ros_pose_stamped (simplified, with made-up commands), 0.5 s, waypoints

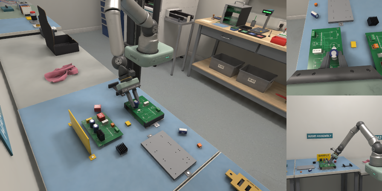R 435 -403 909, 65 1 -76, 1 -100 0, 23. Base. Camera 989 -850 1485, -60 54 -59, 62 78 7
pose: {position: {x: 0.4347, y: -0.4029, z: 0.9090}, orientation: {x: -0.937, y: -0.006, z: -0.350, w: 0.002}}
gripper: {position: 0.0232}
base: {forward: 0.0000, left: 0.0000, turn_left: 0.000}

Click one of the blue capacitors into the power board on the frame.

pose: {position: {x: 0.4347, y: -0.4030, z: 0.9081}, orientation: {x: -0.940, y: -0.005, z: -0.341, w: 0.005}}
gripper: {position: 0.0381}
base: {forward: 0.0003, left: 0.0000, turn_left: 0.000}
